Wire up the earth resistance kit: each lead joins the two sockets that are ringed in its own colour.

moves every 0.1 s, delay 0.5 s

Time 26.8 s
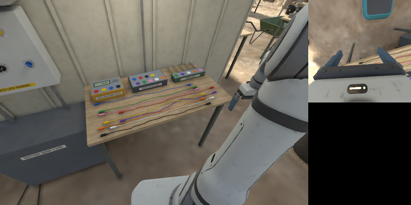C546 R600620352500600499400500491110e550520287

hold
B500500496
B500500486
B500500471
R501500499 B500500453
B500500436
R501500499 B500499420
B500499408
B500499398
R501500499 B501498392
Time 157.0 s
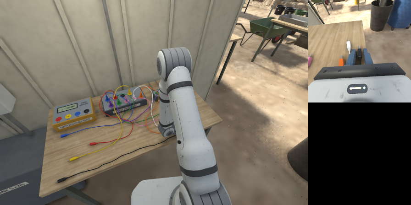C546 R562681368580549535540500408016e515560347

R500496501
R500488501
R500473500499500502500
R500459500499501503500
R500449500499501507500
R500446500498502510500
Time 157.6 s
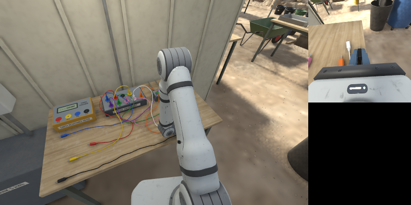C546 R562681368580549534539500408012e515559346

R497444501497502513500
R492446504496502514500
R481450510497503515500
R470458516497503515500
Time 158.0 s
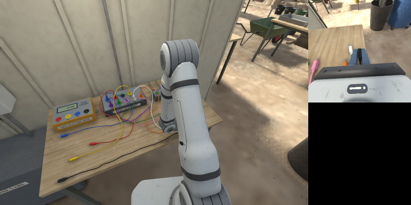C546 R562669368578553533539501408012e520543333

R458470522496502515500
R452481525496502515500
R448489527496502515500
R447493527496502515500
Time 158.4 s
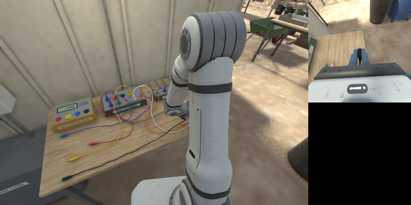C546 R560646369568568529536504407012e527524305

R446496527496503515500
R446497527496503516500
R446497527496503516500
R446496527496502516500
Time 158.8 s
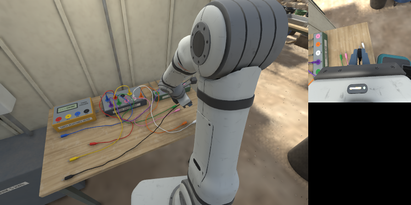C546 R542634378553582523531506405012e526522300

R446496527496502516500
R446497527496503516500
R445497527496503516500
R445497527496503515500
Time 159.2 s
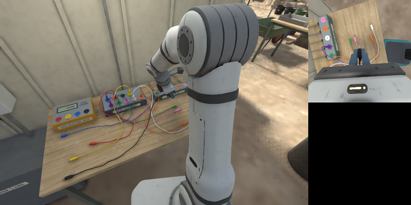C546 R520632389534593516526507404012e521526307

R446497526496503515500
R446497526496503516500
R446497527496503516500
R446498527496503516500
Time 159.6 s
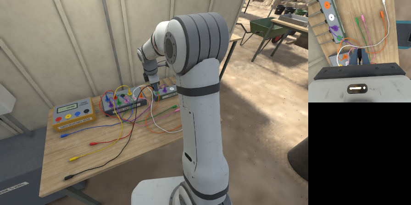C546 R497630400513599510521507402012e516532317

R446502527496503516500
R448508525497503515500
R458525521496503515500
R469541515496503515500
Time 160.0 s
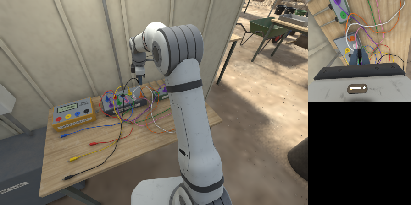C546 R474627412491600504516506401012e510541328

R485553509496503514500
R495556503497503512500
R501551500498502508500
R502540500499501504500
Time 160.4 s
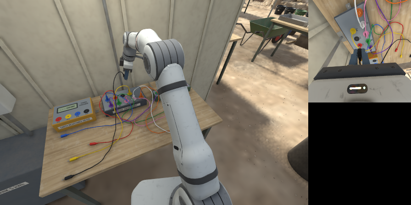C546 R452628422470595500511504401012e504555339

R502526500
R501515499
hold
R500502499
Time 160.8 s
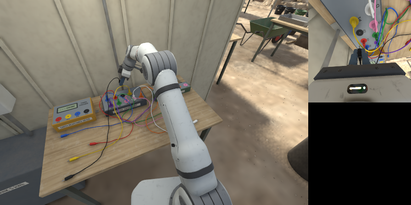C546 R446649426452588497507501400012e504564347

hold
hold
R500508499
R500514498
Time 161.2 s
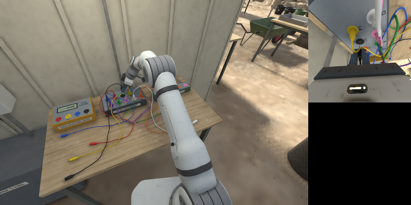C546 R446658426451587497507500400012e504568348

R498514498
R496507499
R497504500
R499504500
R500505500
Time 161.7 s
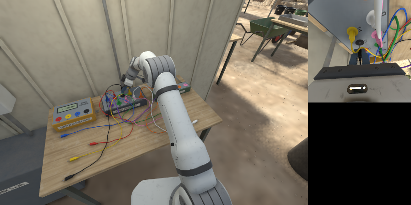C546 R446661425451587497507500400012e503569349

R500506500
hold
hold
R500503500
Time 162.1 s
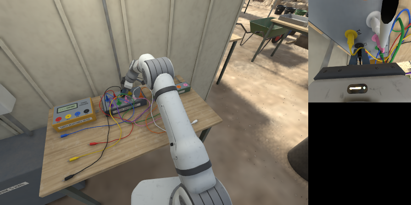C546 R445663425451587497507500400012e502570350

hold
hold
R500504500
R500506500
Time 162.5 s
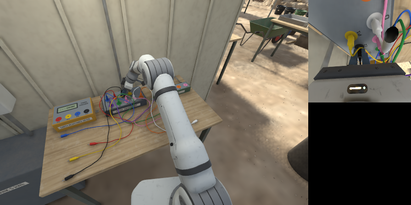C546 R445665425451587497507501400012e502570350

R500507500
R500509500
R500510500
R500512500
R500514500
R500515500
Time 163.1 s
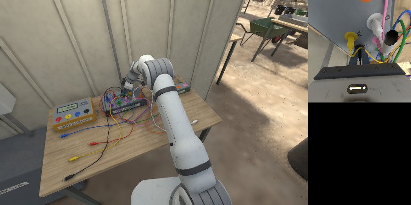C546 R445665425450587497507501400012e502571350

R500515500
R500517500
hold
hold
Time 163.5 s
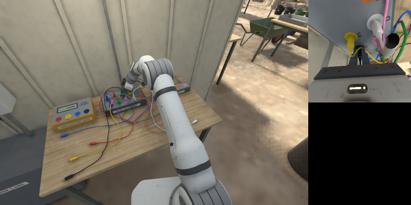C546 R445666426450587497507501400012e502572351

hold
hold
R500513500
R500508499
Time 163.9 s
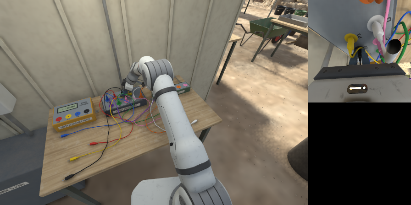C546 R445666426450586497507501400012e502572352

R500504499
R500501499
R500500500
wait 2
R500500499500500500512
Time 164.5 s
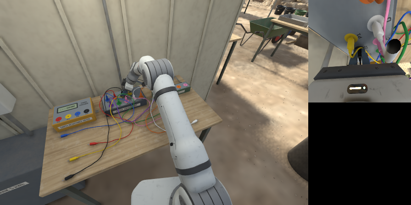C546 R445666425450587497507501400012e502571350

hold
hold
hold
hold
hold
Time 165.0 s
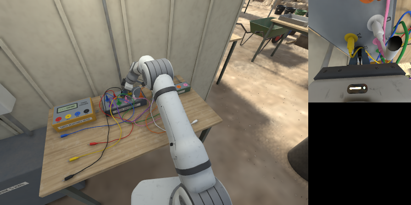C546 R445666425451587497507500400012e502571350

hold
hold
R501496500
R503489500
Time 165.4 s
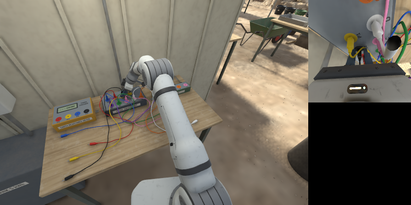C546 R445666425451587497507500400024e502571350

R507475501
R510462501
R512453500501499496500
R514450500502498491500
R517449499504497485500
R522451497505497482500
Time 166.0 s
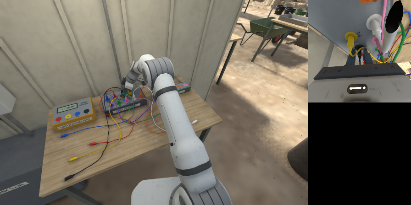C547 R447662425451587497507500400024e504568349

R531457492505496480500
R540466487505496478500
R548479482506495477500
R552491478506495477500
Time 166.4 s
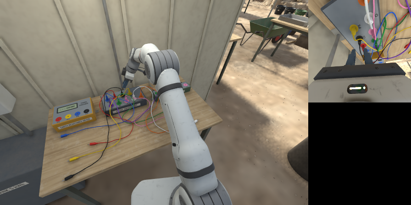C546 R453642425461592499509503400024e505558343

R554501476506495478500
R554507476506496478500
R553509475506496477500
R553510475505495477500
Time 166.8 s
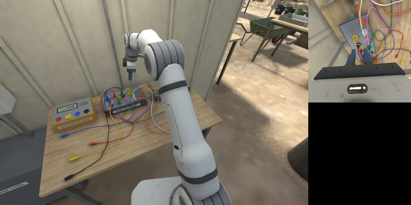C546 R468627421490599505517507402024e507547333

R552512475505495477500
R551516476506496477500
R546525479506496477500
R539533482505495478500
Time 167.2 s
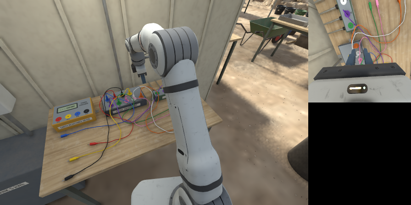C546 R490628411521597515525509404024e511537323

R529543487505496479500
R519548492505496479500
R511551497505496479500
R505551500505496481500
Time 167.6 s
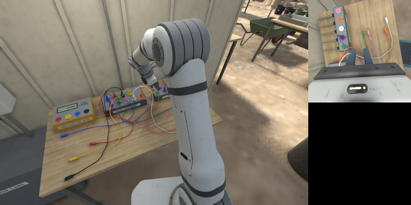C546 R511634402549584525534508406024e512532317

R503547500504497485500
R502541500503498490500
R502528500501499495500
R501517500
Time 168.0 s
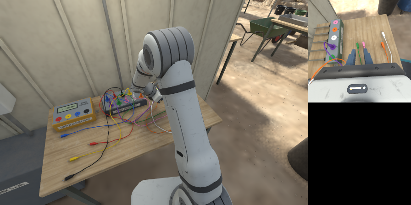C546 R520653398569564534542503409024e504542327

hold
R500502500
hold
hold
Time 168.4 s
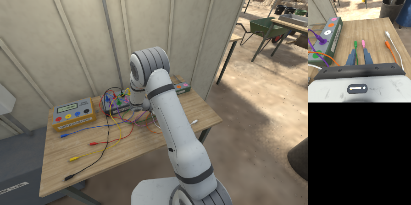C547 R521670398577550539545500411024e495558338

R507501505
R514504512
R524507521
R529508526501499499500
R529509525
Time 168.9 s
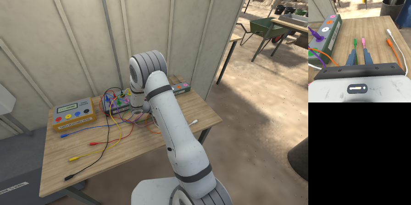C546 R521672398577550539545500411024e495559339

R523510520
R515513513
R509515507
R505512503
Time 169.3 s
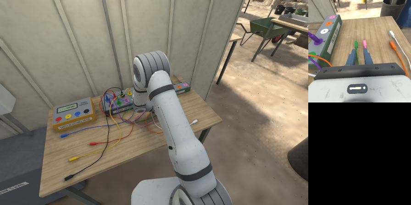C546 R528674405577550539545500411024e501562344

R503507501
R501503500
hold
hold
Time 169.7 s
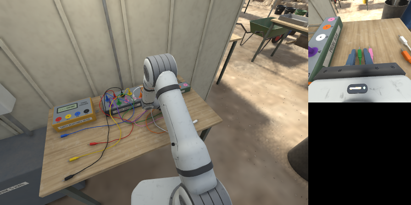C546 R537679412577549539545500411024e505568349

R500501499500500501476
hold
hold
hold
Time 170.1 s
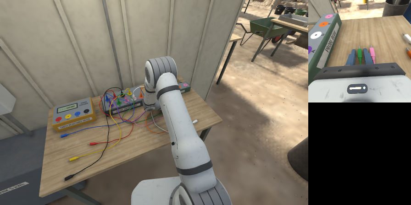C546 R538681413578549540546500411024e505569350

hold
hold
R500498501
R500494501
R500482500
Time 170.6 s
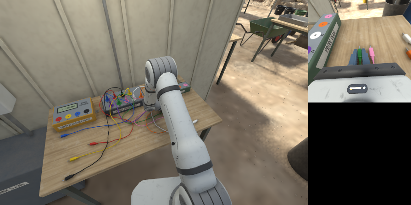C546 R538681413577550540545500411012e505569350

R500468499500501502500
R500457499499503508500
R500452500498506517500
R499450501498508523500
R497449503498510526500
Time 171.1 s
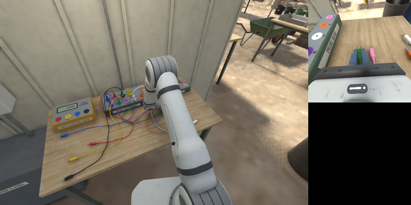C547 R538678413577550540546500411012e506567348

R492452507497510527500
R485455512497510528500
R478460516497510528500
R471465520497510528500
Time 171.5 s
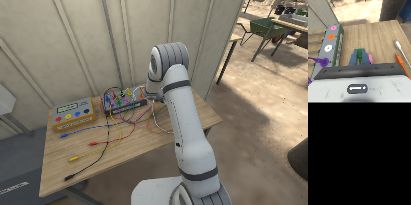C546 R538660413568566533538507408012e513549337

R466472524497510528500
R463478526498510528500
R462487527498510528500
R462497527497510528500
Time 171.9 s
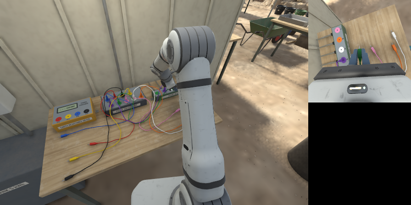C546 R532641417541588522519515403012e522538328

R468515523497510528500
R478535515497510528500
R489548506497510527500
R496554501497510526500
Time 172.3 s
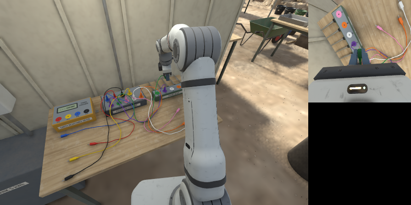C546 R517631427506599515499515401012e525541332

R499551499498508520500
R501543498499505511500
R500532498499502504500
R500520498
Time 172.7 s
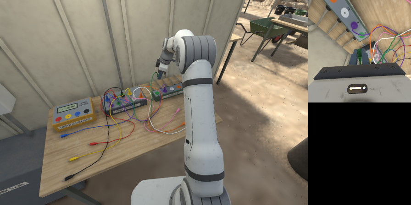C546 R507642434470595513481507402012e530550341

R500510499
hold
hold
hold
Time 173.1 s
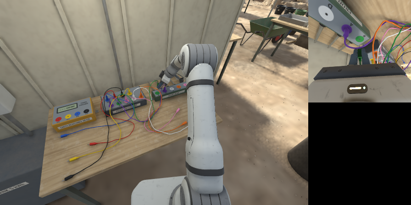C546 R507659434453587514472501404012e534558348

R500506499500500501500
R499512499
R498512500
R496506501
R497504501
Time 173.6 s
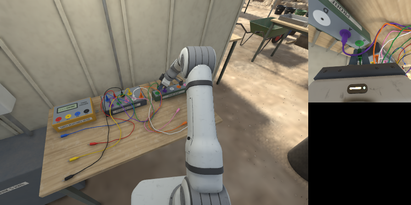C546 R507662434453587514472500404012e534559349

R499504500
R500505500
R500505500
hold
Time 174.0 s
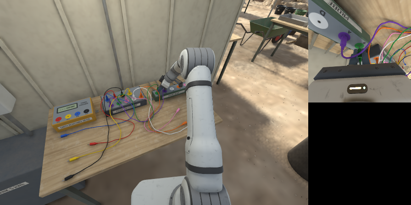C547 R506666434452587514472500404012e534561350

hold
hold
R500506500
R500509500
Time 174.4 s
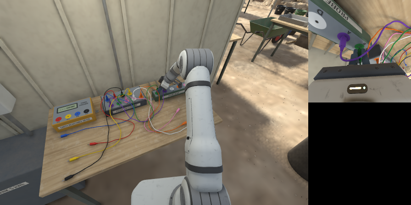C546 R506667435452587514472500404012e534562351

R500512500
R500515500
R500517500
R500516500
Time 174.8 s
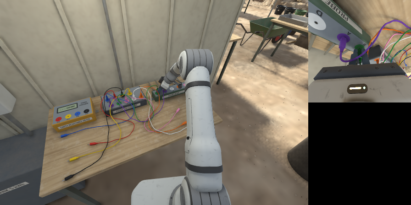C546 R506668435452587514472500404012e534563351

R500517500
R500516500
R500512500
R500507499
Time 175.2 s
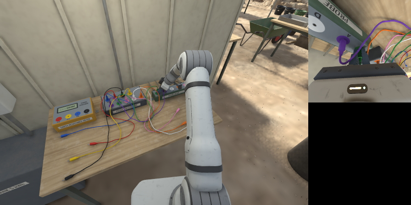C546 R506669435451586515472501404012e534564353

R500503499
R500500500
hold
hold
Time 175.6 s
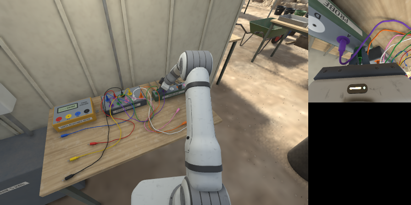C546 R506669435451586515472500404012e534564353

R500499500500500500512
hold
hold
hold
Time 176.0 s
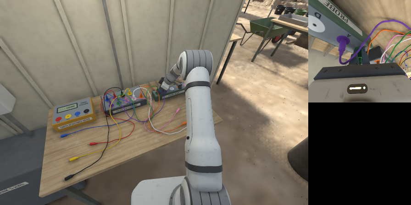C546 R506669434452587514472500404012e534563351

R500500499
hold
hold
hold
R502496500
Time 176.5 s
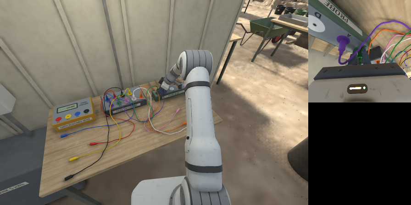C546 R506669434452587514472500404020e534563351

R506490499
R512479496500500499500
R518469493501498496500
R524466485502495488500
R527470476502492480500
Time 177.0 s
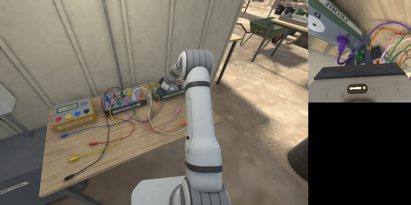C546 R506668434452587514472500404024e534563351

R526478467503490476500
R525486462504489474500
R523493459504489473500
R521496458503489473500
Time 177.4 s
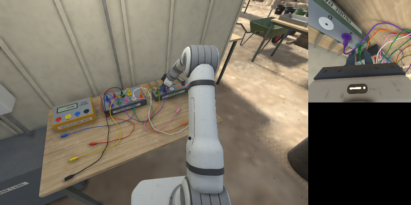C547 R513658431458590514475504403024e535554345

R520498457503489474500
R521498457503489474500
R520499456503489473500
R520499457504490473500
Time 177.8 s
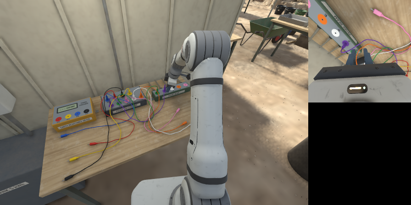C546 R523651418486598515491513401024e533543335

R520501457504490473500
R520503457503489474500
R520508458503489474500
R519514462503489473500
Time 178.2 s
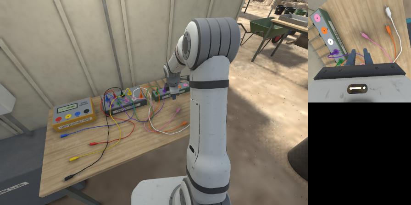C546 R533650399524595521515518403024e527531319

R516525472503490473500
R512535483504490475500
R507540493503491480500
R504537499502494486500
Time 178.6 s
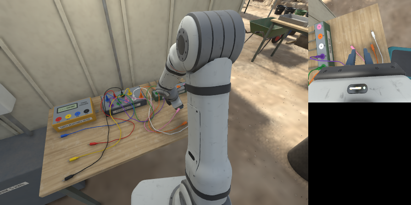C546 R541651381553579532536514408024e522528312

R502527502501497493500
R502516501
R501507500
hold
